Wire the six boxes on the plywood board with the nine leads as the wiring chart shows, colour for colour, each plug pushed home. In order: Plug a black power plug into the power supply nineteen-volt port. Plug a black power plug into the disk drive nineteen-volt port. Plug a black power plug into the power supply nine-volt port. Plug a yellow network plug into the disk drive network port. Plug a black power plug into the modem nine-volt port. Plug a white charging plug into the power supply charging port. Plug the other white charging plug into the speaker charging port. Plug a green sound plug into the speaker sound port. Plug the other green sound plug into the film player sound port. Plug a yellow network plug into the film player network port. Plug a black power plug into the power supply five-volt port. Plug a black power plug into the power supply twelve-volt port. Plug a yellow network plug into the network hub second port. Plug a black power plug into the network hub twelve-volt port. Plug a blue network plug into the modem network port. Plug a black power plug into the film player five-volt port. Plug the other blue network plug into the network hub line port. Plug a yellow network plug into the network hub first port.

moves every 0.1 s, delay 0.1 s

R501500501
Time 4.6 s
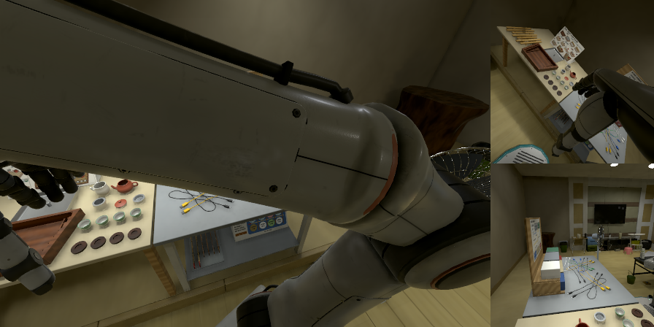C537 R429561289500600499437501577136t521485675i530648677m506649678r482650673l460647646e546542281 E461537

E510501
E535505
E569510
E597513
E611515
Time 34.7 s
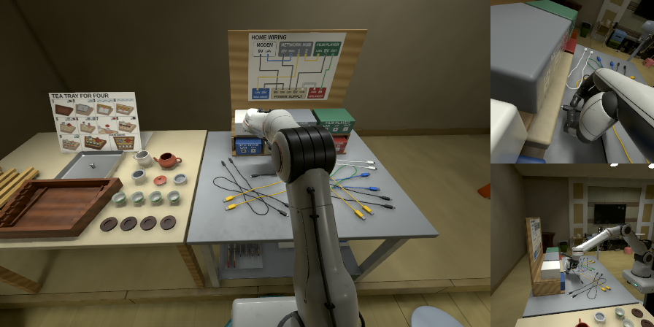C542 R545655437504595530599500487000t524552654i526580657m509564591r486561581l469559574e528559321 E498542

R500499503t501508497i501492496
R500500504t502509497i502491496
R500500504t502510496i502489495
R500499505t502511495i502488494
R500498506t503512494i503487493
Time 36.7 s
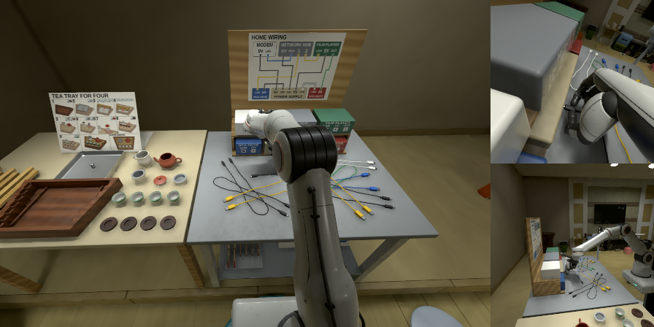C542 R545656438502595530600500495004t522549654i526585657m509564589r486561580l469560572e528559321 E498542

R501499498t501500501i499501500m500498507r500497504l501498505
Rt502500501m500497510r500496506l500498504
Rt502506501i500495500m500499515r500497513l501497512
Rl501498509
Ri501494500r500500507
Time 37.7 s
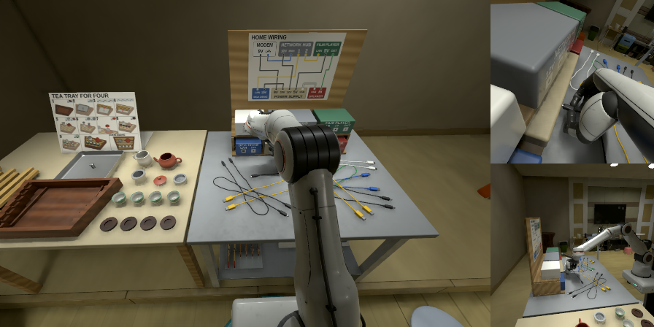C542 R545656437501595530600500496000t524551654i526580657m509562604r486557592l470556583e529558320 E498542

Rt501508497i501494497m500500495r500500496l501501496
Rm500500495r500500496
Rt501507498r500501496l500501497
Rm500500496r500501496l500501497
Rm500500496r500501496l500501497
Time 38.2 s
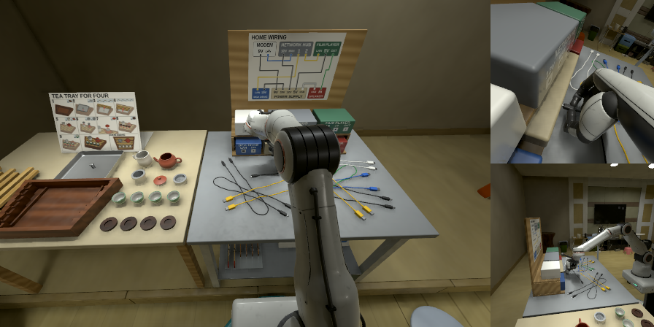C542 R545656437501595530600500496000t524552654i526580656m509561596r486558585l470557577e529558320 E498542

hold
Rm500500496r499501496l500501497
Rt501510495i502490495m500501497
R500499499499501500500t501513494i502488493r499502498l500501498
R500499499499502500500t502514494i502487493m500502498r500502499
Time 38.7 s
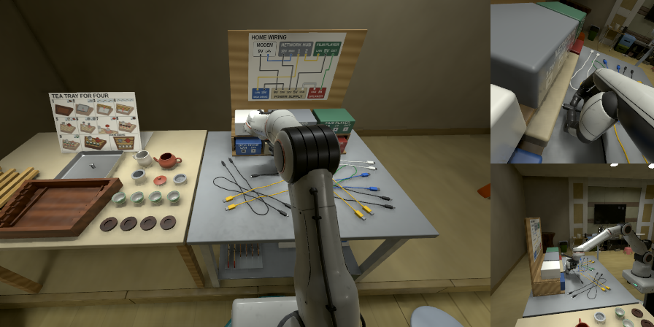C542 R545656437501595530600500496000t524552654i526580656m510562591r486559580l469559573e529558320 E498542

R500499500r500502499
R500499501
R500499503
R500499504
R500498505
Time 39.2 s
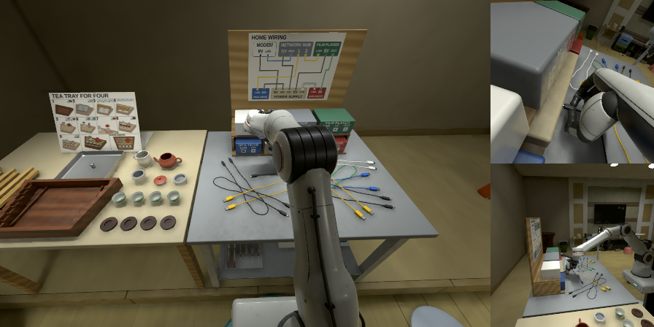C542 R545656438502596529600500494000t523553654i526580656m509564589r486561580l469559573e528559322 E498542

R500498506
R500499507
R500499505
R500499504
hold
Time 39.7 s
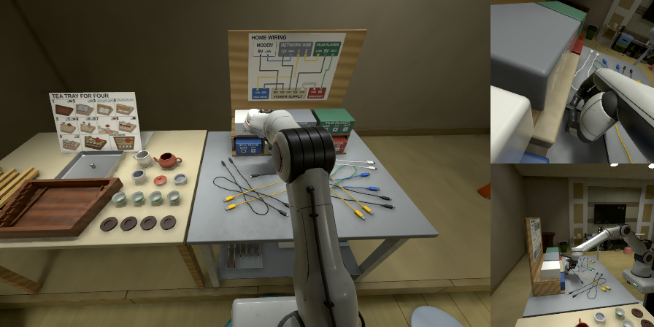C542 R545656440502596530600500494000t522553653i526580656m509564589r486561580l469559573e528560323 E498542

hold
R501499500
R501500498t504509496i502490495
Rt501503499i501496499
R501499500t499500500i500501500
Rt499499500
R501499500t500499499i500502499
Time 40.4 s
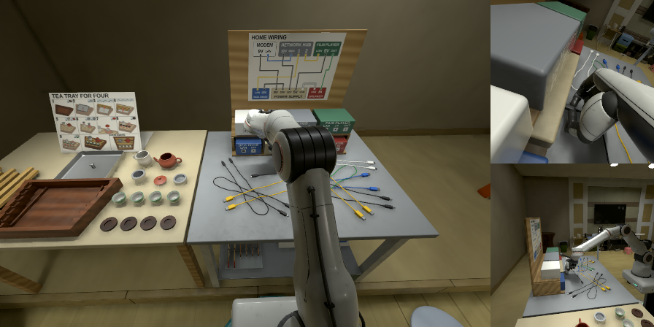C542 R545656439502595530600500495000t522551654i526581657m509564589r486561580l469559573e529559322 E498542

Rt500498499i499502499
hold
Ri500501500
hold
R500497498
R500491495
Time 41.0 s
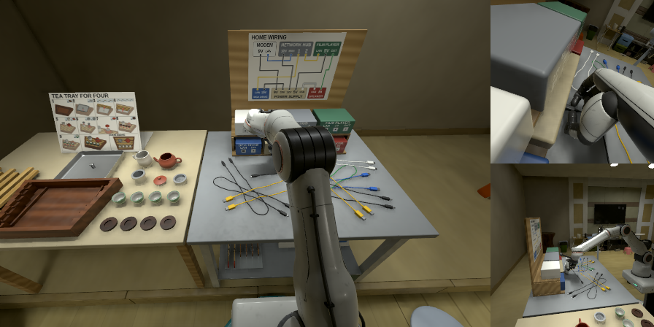C542 R545656439502596529600500495003t522549653i526583656m509564589r486561580l469559573e529559322 E498542

R501484491m500500501r500500501l500500501
R501483480t502500501i500501500m500499507r500498506l500500504
R501485471500499500500t502497501i499504500m500497510r500498505l500499505
R501490475500493500500t502497501m499498511r500498509l501497507
R502494485499486500500i499502501m499500508l501498504
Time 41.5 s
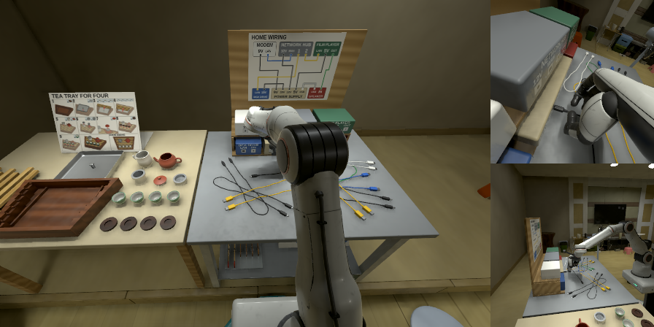C542 R545650431502595530600500495003t523549654i525585656m510562595r486559584l469559576e530553314 E498542

R502498490499482500500r500499507
R502497490500481501500m500500503r500500503l500500502
R502496488500481501500m500500503r500500503l500500502
R502495488500481500500l500500502
R502496487500480500500l501500502
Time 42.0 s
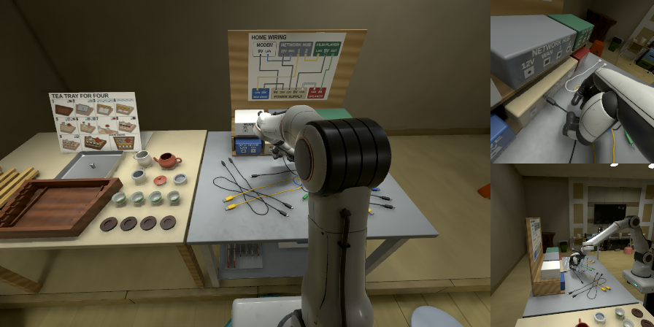C542 R546648425492596528596500527007t524546654i525588657m509561604r486558593l469557582e534544301 E498542

R501495486501480500500
R501495485501481501500l501499501
R501495484500482501500l500499501
R500494483500481500500
R498494483500481500500
